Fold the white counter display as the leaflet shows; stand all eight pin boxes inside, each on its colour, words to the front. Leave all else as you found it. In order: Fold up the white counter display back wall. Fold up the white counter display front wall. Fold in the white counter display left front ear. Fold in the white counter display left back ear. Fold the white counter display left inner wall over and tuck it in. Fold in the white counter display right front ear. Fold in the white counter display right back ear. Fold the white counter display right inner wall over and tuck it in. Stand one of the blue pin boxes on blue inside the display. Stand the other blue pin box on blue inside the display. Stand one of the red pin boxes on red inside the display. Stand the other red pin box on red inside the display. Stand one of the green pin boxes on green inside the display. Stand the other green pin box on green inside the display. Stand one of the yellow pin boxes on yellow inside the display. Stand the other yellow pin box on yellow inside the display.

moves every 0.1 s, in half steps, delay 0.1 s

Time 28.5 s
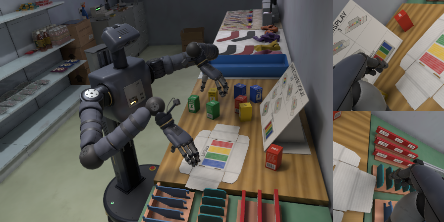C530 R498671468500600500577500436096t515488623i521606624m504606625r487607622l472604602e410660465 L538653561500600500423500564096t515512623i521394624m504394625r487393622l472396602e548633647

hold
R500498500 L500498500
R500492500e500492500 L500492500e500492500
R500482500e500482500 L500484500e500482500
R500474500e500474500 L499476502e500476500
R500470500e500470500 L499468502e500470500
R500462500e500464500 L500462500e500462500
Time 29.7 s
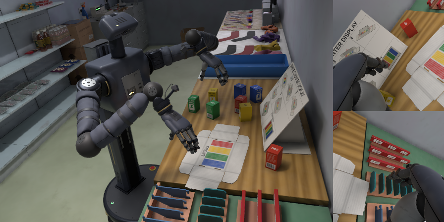C530 R498653468500600500577500436096t515488623i521606624m504606625r487607622l472604602e410643465 L538636561500600500423500564096t515512623i521394624m504394625r487393622l472396602e548615647

R500460500e500462500 L500460500e500460500
R498458499e500460500 L500458500e500460500
R498462499e500462500 L499460502e500462500
R500464500e500464500 L500464500e500464500
R500464500e500464500 L500464500e500464500
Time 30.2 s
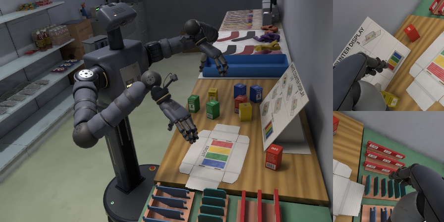C530 R498643468500600500577500436096t515488623i521606624m504606625r487607622l472604602e410632465 L538625561500600500423500564096t515512623i521394624m504394625r487393622l472396602e548605647

R500462500e500462500 L500464500e500464500
R500462500e500462500 L500462500e500462500
R499462502e500462500 L500462500e500462500
R499464502e500462500 L500462500e500462500
R500462500e500462500 L500462500e500462500
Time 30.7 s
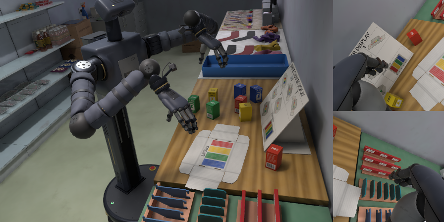C530 R498632468500600500577500436096t515488623i521606624m504606625r487607622l472604602e410622465 L538615561500600500423500564096t515512623i521394624m504394625r487393622l472396602e548594647

R500462500e500462500 L500462500e500462500
R500462500e500462500 L500462500e500462500
R500464500e500464500 L499462502e500462500
R500464500e500464500 L499464502e500464500
R500464500e500464500 L500464500e500464500
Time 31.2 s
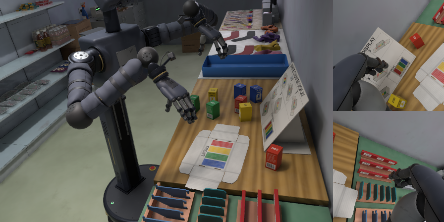C530 R498623468500600500577500436096t515488623i521606624m504606625r487607622l472604602e410613465 L538605561500600500423500564096t515512623i521394624m504394625r487393622l472396602e548586647

R500464500e500464500 L500464500e500464500
R500464500e500464500 L500466500e500464500
R500462500e500462500 L500464500e500462500
R499462502e500462500 L500462500e500460500
R499462502e498462499 L500462500e500462500
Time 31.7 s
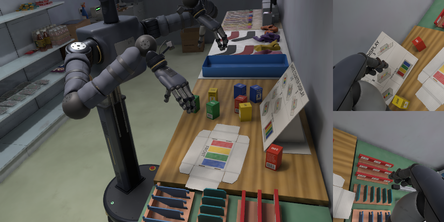C530 R498612468500600500577500436096t515488623i521606624m504606625r487607622l472604602e411601465 L538594561500600500423500564096t515512623i521394624m504394625r487393622l472396602e548573647

R498464499e498464499 L499464502e500464500
R498464499e500464500 L499462502e500464500
R500464500e500464500 L500462500e500464500
R500464500e500464500 L498464499e501464498
R500462500e500462500 L498462499e501462498
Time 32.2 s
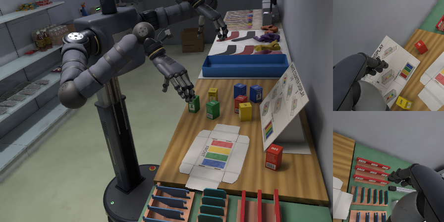C530 R498602468500600500577500436096t515488623i521606624m504606625r487607622l472604602e410591465 L538584561500600500423500564096t515512623i521394624m504394625r487393622l472396602e548563647

R500464500e500462500 L500464500e500462500
R500470500e497466501 L500470500e501466503
R500478500e497474501 L500478500e500472504
R500486500e497484501 L500488500e499482502
hold
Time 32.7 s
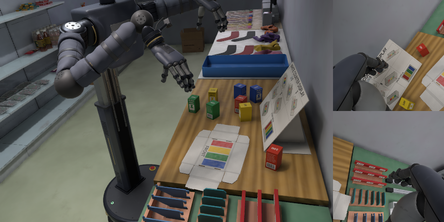C530 R498594468500600500577500436096t515488623i521606624m504606625r487607622l472604602e410583465 L538576561500600500423500564096t515512623i521394624m504394625r487393622l472396602e548555647

L500498500
hold
hold
hold
B500500498
B500500491
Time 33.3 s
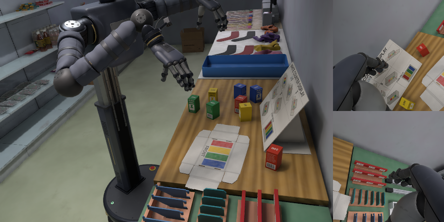C530 R498593468500600500577500436096t515488623i521606624m504606625r487607622l472604602e410583465 L538576561500600500423500564096t515512623i521394624m504394625r487393622l472396602e548555647

B500500480
B500500469
R495500497 L497498496 B500500460
B500500452
L496498498 B500500444
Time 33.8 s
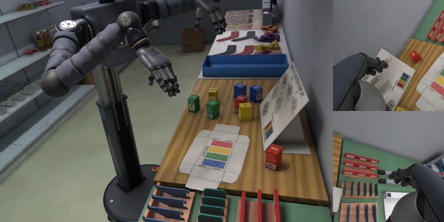C530 R480593459500600500568500427096t515488623i521606624m504606625r487607622l472604602e393583467 L532576546500600500432500573096t515512623i521394624m504394625r487393622l472396602e553555631

R498498499 B500500438
L498500499 B500500432
B500500427
B500500424
B500500422
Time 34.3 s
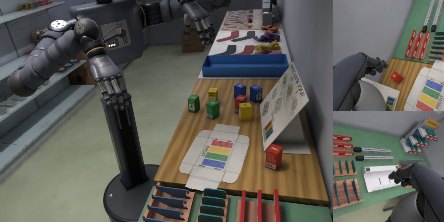C530 R441593447500600500546500411096t515488623i521606624m504606625r487607622l472604602e359583478 L514576518500600500454500589096t515512623i521394624m504394625r487393622l472396602e557555594

R497500501 B500500421
B500500421
B500500423
B500500427
B500500432
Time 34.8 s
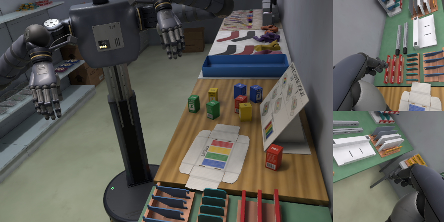C530 R396593447500600500518500402096t515488623i521606624m504606625r487607622l472604602e326583501 L486576493500600500482500598096t515512623i521394624m504394625r487393622l472396602e550555553

B500500437
B500500444
R504498502 B500500452
B500500461
B500500470
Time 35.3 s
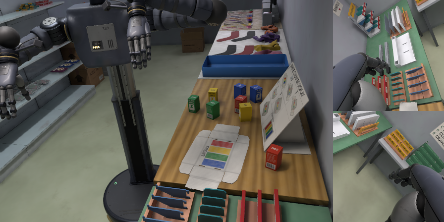C530 R366593455500600500498500400096t515488623i521606624m504606625r487607622l472604602e309583522 L463576482500600500502500600096t515512623i521394624m504394625r487393622l472396602e538555527

R503500499 L504500502 B500500480
B500500490
R504500500 L504500500 B501500501
B504500512
B507500524
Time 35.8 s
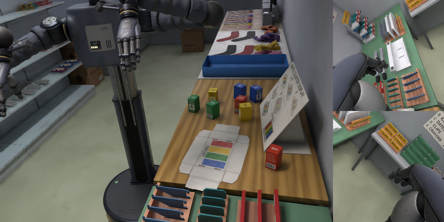C530 R362593456500600500495500400096t515488623i521606624m504606625r487607622l472604602e307583524 L461576480500600500505500600096t515512623i521394624m504394625r487393622l472396602e536555524

R504500496 L504500497 B510500535
B514501545
L504500500 B517501553
R504500497 L504502500 B519501560
B521501566
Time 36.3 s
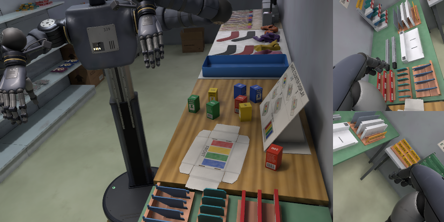C530 R389593440500600500513500401096t515488623i521606624m504606625r487607622l472604602e323583497 L482576482500600500487500599096t515512623i521394624m504394625r487393622l472396602e548555539

L502500501 B523501572
R502500501 B524502576
B525502578
L504500502 B525502576
B524502574
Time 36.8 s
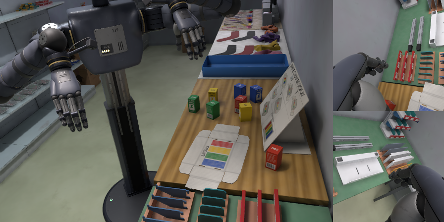C530 R437594425500600500541500409096t515488623i521606624m504606625r487607622l472604602e357583460 L514576491500600500459500591096t515512623i521394624m504394625r487393622l472396602e561555565

R499498502 B522502571
B520501565
B519501558
B517501552
B514501543
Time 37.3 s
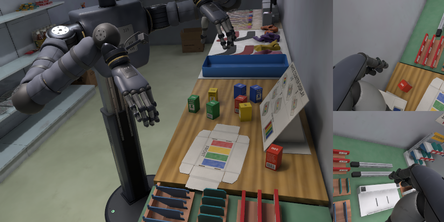C530 R480593424500600500562500421096t515488623i521606624m504606625r487607622l472604602e393583439 L538576507500600500438500579096t515512623i521394624m504394625r487393622l472396602e565555589

R497500501 L498500499 B510501532
L496498498 B506501521
R493498501 B503501510
R491498500 L493498501
hold
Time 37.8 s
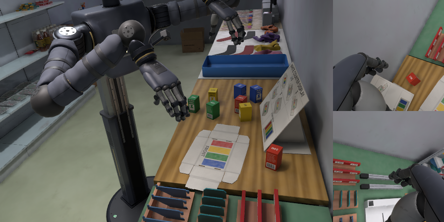C530 R491593425500600500567500426096t515488623i521606624m504606625r487607622l472604602e404583434 L544576512500600500433500574096t515512623i521394624m504394625r487393622l472396602e565555596

hold
hold
hold
hold
hold
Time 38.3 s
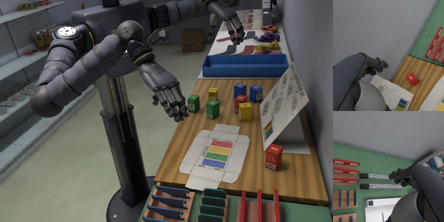C530 R491593425500600500567500426096t515488623i521606624m504606625r487607622l472604602e403583434 L544576512500600500433500574096t515512623i521394624m504394625r487393622l472396602e566555596

L498498499
hold
L500500500 B500500500
Lm500503500
Li498500500m500520498r500513502l500503502
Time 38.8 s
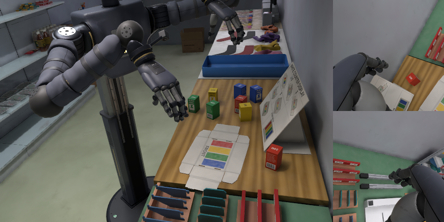C530 R491593425500600500567500426096t515488623i521606624m504606625r487607622l472604602e403583434 L543576512500600500433500574096t515512623i521394624m504394625r487393622l472396602e565555596

Li496500500m500547483r500540494l502524507
Li495500500m502555459r502560468l506556494
Lm502537455r503549450l507560465
Li498500500m502514469r503522455l504536454
Ll501507468
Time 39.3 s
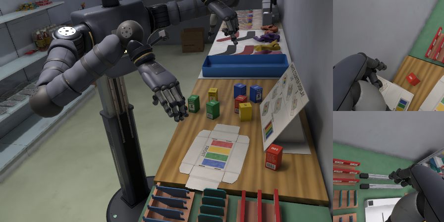C530 R491593425500600500567500426096t515488623i521606624m504606625r487607622l472604602e403583434 L543576512500600500433500574071t515512623i516396624m506455581r490459581l479460583e565555596

Ll500499487
Lt500499500i500502500m500500499r500500497l501499495
R500504504500498500500 L500506500t500490501i500510501
R502510510500494500500 L502514501t500486501i500513501
R510532525500484500500 L504540504502498501500t500486499i500515494
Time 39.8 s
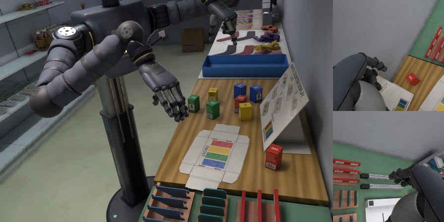C530 R491594426500600500569500427096t515488623i521606624m504606625r487607622l472604602e403584434 L544577512500600500433500574057t515503624i515405625m506457575r490460566l479461560e566556596

R517556547498472499500 L508572506503498504500t500488493i500514487
R526576565498460499500 L512602506504498504500t500487485i500512484
R529588575499454497500 L516618508506498505500t501490485i500503493
R531594581501450498500 L515626510506498505500t500496491i500502495
R528596582501450498500 L514626512504496504500t499499498i500502499m500500499e493544528
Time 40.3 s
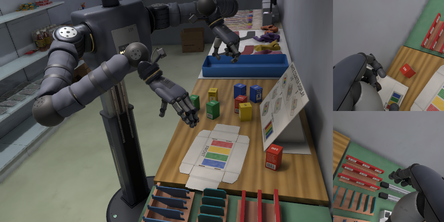C530 R498615443501600499591499458096t515488623i521606624m504606625r487607622l472604602e401595438 L547605514496600505431493572031t516485608i515421610m506457575r490460566l479461560e565568603

R528596582499450497500 L515626510504496504500t499501500i500500499e493540523
R529596580499450497500 L515626510504496504500t500497499i500502499l500500499e493536514
R529596580501450498500 L513628509504498504500t500500499i500500499
R530596578502450496500 L516626508504498506500t500498500i500502500
R530596578502450496500 L515626510505496507500t501500499i500499500m500500501
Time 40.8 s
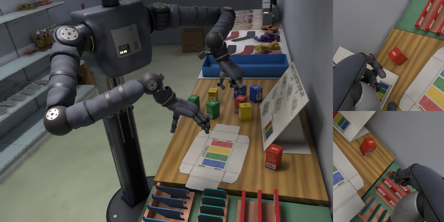C530 R506642466503600500600497505096t515488623i521606624m504606625r487607622l472604602e404607444 L551640517490599510430486570029t515484608i516423608m506457574r490460566l479461559e563579607

R529596580501450498500 L515626510506496505500
R528594582501450498500 L515626510504496504500e491542487
R531594581502450496500 L515628510504496504500e490542484
R532596579502450496500 L515626510504498504500e488546478
R530596578499450497500 L515626510504498504500e486550475
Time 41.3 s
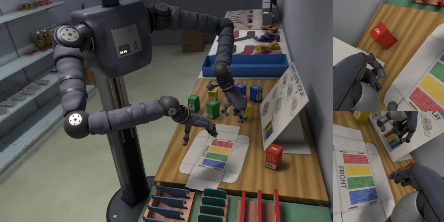C530 R514666486504600503588495546096t515488623i521606624m504606625r487607622l472604602e413615451 L554672519485598514429479567029t516484607i516422608m506457575r490460566l479461559e561589604

R529594580499450497500 L514614507503496504500e484548474
R529594580502450496500 L512600508503496504500e484542474
R526586573502454496500 L508570506
R522574563501460498500 L505538503502500501500
R516552544501472498500 L502514501
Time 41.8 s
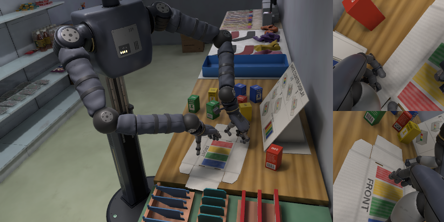C530 R522693509504600506556493583096t515488623i521606624m504606625r487607622l472604602e436623470 L558699522481597517428474565029t516484607i516422608m506457575r490460566l479461559e557601597

R508528524501484498500
R504512506
hold
hold
R500498500
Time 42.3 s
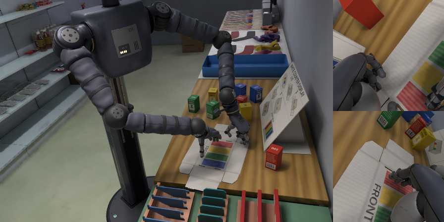C530 R523697512504600507550492586096t515488623i521606624m504606625r487607622l472604602e440624474 L557699522481597518428474565029t516484607i516422608m506457575r490460566l479461559e557602597

hold
R500508500
R502520501
R501526503
R500524500
R500520500
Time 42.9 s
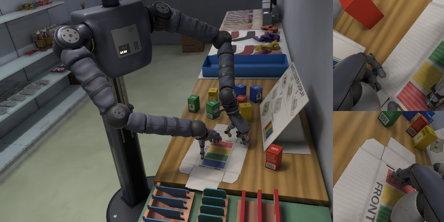C530 R524701512504600507550492586096t515488623i521606624m504606625r487607622l472604602e441625477 L557699522481597518428474565029t516484607i516422608m506457575r490460566l479461559e557602597

R498516499
R494516499
R490516497t500504501
R479514503t500505502
R466514510t501506502
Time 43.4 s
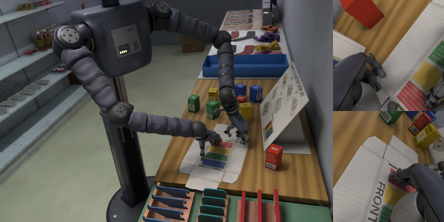C530 R524702513504600505550493586096t514484622i521606624m504606625r487607622l472604602e441625478 L557699522481597517428474565029t516484607i516422608m506457575r490460566l479461559e557602597

R456514516
R452512519t510506503e460514482
R461512516t512507504
R475512510t514508504
R484500505500502504500t515508504
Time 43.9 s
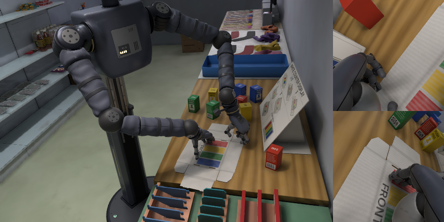C530 R515702517504600505549494587096t508485621i521606624m504606625r487607622l472604602e433627473 L557699522481597518428474565029t516484607i516422608m506457575r490460566l479461559e557602597

R488484501495502509500t515509504
R494482499496502507500
R498488499t499499500
R498496499t494495498
Rt493495498
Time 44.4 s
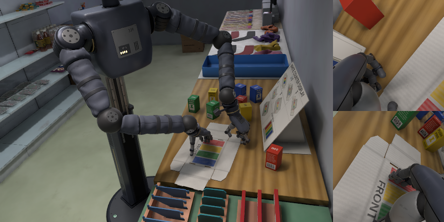C530 R514700517499600501550499586096t521492625i521606624m504606625r487607622l472604602e434626471 L557699522481597518428474565029t516484607i516422608m506457575r490460566l479461559e557602597

Rt495502500i500499500m500498500r500498500l500499501
R499494497493500505500t498505501m500499500r500495500l500497502
R497484496481500515500t499514503i500494502m500496500
R496484496474500520500t500501501i500497501m500496500
R496492494473502522500t500505502i500493502m500498501
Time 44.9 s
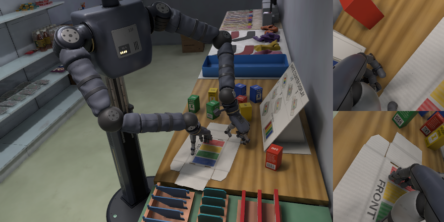C530 R513698516492599492550511586090t515498625i521602625m504603625r488602622l472602604e438622470 L557699522481597518428474565029t516484607i516422608m506457575r490460566l479461559e557602597

R498500495480502517500t500510502i500491502m500498501
R498508499t500515502i500493501m500497500
R499514497t500513501i500496500m500497500
R497518496
R495526493t500482497i500514497m500502500
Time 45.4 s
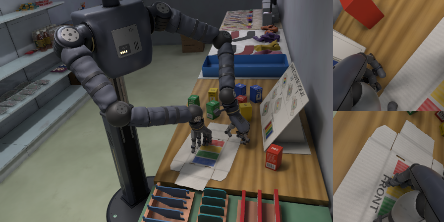C530 R512698515483597482549524584065t515512628i521586629m504599625r488602622l472601604e442621473 L557699522481597518428474565029t516484607i516422608m506457575r490460566l479461559e557602597

R493532487
R490536484t500484497m499505501
R490540484i500510497m499505502
R489540486i500511496m498505502
Ri500512496m498505503
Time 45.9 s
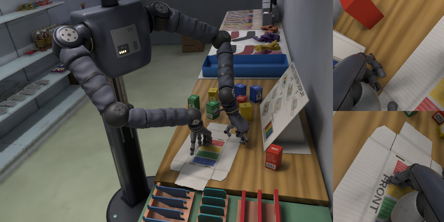C530 R512699515487598485550520585088t515493625i521594628m505599623r488602622l472601604e441622472 L557699522481597517428474565029t516484607i516422608m506457575r490460566l479461559e557602597

Ri500512495m497505503
Ri500512495
Ri500509495m497507504
Ri500509495m497508504 L505508494
Ri500506496m496509504 L507518490500504500500
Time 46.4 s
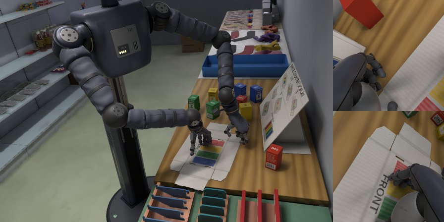C530 R512700515488598486550518585093t515493624i521605625m505598623r488602622l472601604e440623472 L557699522481597517428474565029t516484607i516422608m506457575r490460566l479461559e557602597

Ri500497501m496510503 L505528494496504498500
Ri500493504m496511503 L503532499494502495500
Ri500493504m496512503 L502528501491500491500
Ri500496502 L500522500491500491500
R493540483m496513502 L495514502494500495500
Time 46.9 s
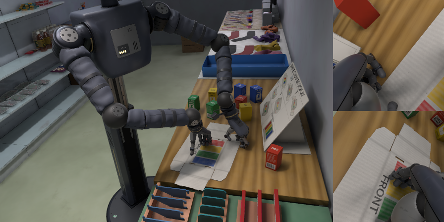C530 R512699515488598486550518585092t515493624i521603625m504597625r488602622l472601604e440622472 L557706521487598513428482567029t516484607i516422608m506457575r490460566l479461559e554607597

Ri500499500 L486510506
R496540482m496514501 L488506505506500505500
R498540481m496515501 L494502504515500514500i500502500
R498540481 L497498501519500521500
R498540481m494515500 L498496499519500521500i501506500e514478471
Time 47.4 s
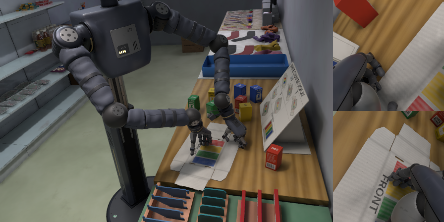C530 R513699515488598486549518585092t515493624i521601625m506598625r488602622l472601604e441622472 L555705522483597516429477566032t516484607i515417608m506457575r490460566l479461559e555605595

Rm493516500 L498498499512502515500i501507500
Li501509499
Li502510499
Rm492516500 Li502511498
R498540486m491516500 Li502512498
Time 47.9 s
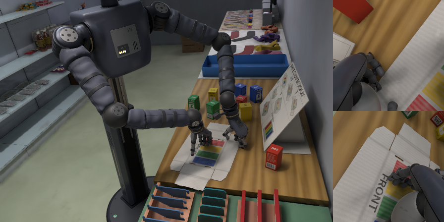C530 R513699514488598487549518585092t515493624i521601625m507599625r488602622l472601604e441622472 L555704522476594523431467564032t516484607i515417609m506457575r490460566l479461559e556603593

L496500503504502504500i502513497
Rm490515500 L495492502509502509500i502514497
Rm490512501 L491488504510500512500i502514497
Rm491509502 L488486505508500511500i502515496
Rm493505503 L485484508505502507500
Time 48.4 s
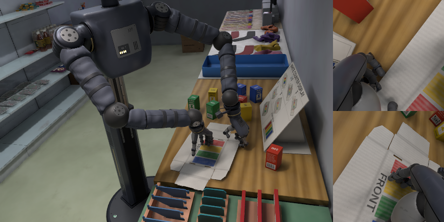C530 R514700514489599487549517585096t515493624i521601625m502609623r488602622l472601604e441622472 L555700522471592527432461562031t516484607i515418608m506457575r490460566l479461559e557601592

Rm494502503 L482484509501502503500i503516496
Rm495499504 L477484511498502499500i503517495
Rm496497504 L470482514496502498500i503517495
R488540489m497496504 L464482518495502497500i503516496
R486540488m497494504 L458484521496502496500
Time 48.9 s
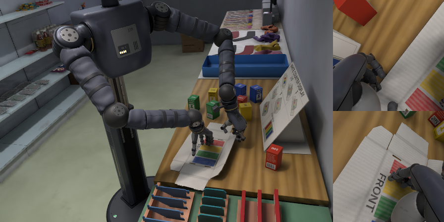C530 R514699514489599488550516585096t515493624i521601625m501609624r488602622l472601604e441622472 L551693524475594523431465564026t516484607i517429604m506457575r490460566l479461559e558599597

R483540489m498493504 L453492526496502496500i501507500
R480540490m499491505 L452500527496502496500i500503501
Rm499490505 L452510529496502496500i499500502
R481540488m500488505 L451516527494500495500i499498502e491512518
Rm501487505 L454522524496500496500i499496502
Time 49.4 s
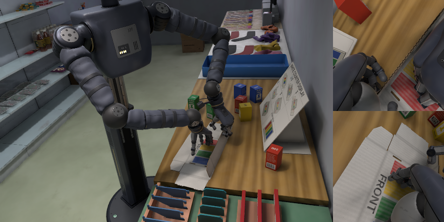C530 R513699515490599487550516585096t515493624i521601625m499609624r487602622l472601604e440623472 L538693530481596518430474566025t516484607i517431606m506457575r490460566l479461559e556601604

Rm502486504 L462526521i499495502
Rm503484504 L478518512i499496502
Rm504483504 L496504503i499496502
R484530487m504482504 L514472494503500504500i499497502
R485518490m505481504 L532434485504500504500i499497502
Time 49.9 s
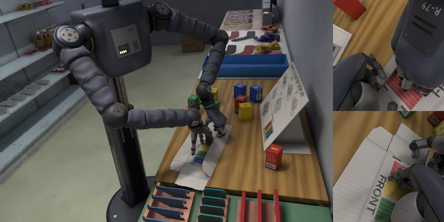C530 R514699515489599487551517584096t515493624i521601625m499608624r487601622l472601604e440623472 L534693532481597517429475566029t516484607i516423608m506457575r490460566l479461559e556601605

R487508495m505480504 L528438489i500499500
R490498497m505482503e520486501 L505476503500500500500
R503496495m504489501 L483508520496496494500i500500499
R520494488m503497500 L464526540490492488500
R531494482m499510498 L448536550484490483500e475532528
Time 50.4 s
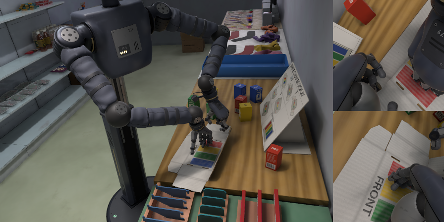C530 R514698513483597482549524584086t515493624i521601625m506587628r487602622l472601604e444620472 L534688535484598514427479565029t516484607i516422608m506457575r490460566l479461559e555599610

R536496478m498513497 L436542551482490478500e468546519
R529500483m498511498 L426544541482488478500e457564510
R517504488 L418544528482488478500e449576499
R505512494 L420540516482490478500e444578487
R500518496 L427534508486490479500
